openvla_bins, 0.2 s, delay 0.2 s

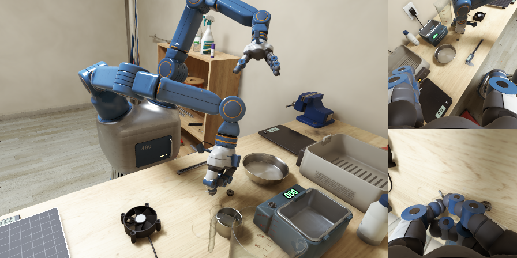R 66 160 669, -17 98 9, 61 4 79, 0, tips 0 -22 116, 15 -4 112, -16 -19 88. L 231 -222 881, -17 92 -35, -95 -6 29, 115, tips 0 72 116, 15 -71 117, -15 -71 117. Camera 495, 6 -89 -46

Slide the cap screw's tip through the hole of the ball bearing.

134 122 129 128 143 106 0 128 128 128 128 128 128 128 128 128 128 128 128 128 128 128 255 128 128 128 128 128 128 128 128 128
